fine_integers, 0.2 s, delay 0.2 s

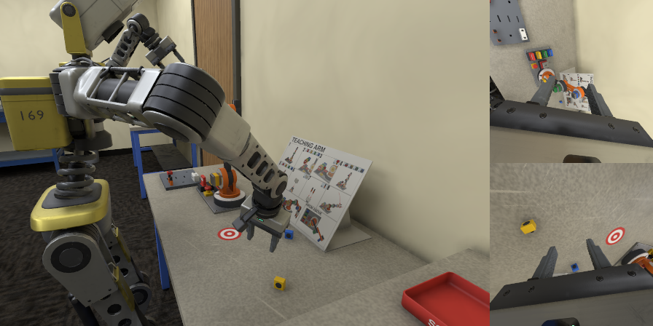R 405 -289 837, 10 35 -93, -58 78 24, 56. L 343 311 1264, 64 0 -77, 72 -33 61, 60. Base. Camera 114 -858 1242, 38 88 -29, 92 -40 -1
40474,-28943,83650,-8635,27737,4638,5625,34302,31089,126429,21429,15241,7755,5985,0,0,0

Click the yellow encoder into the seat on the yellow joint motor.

40758,-36679,79460,-9750,27765,1142,5625,34305,31091,126419,21434,15247,7756,5985,2,-3,0
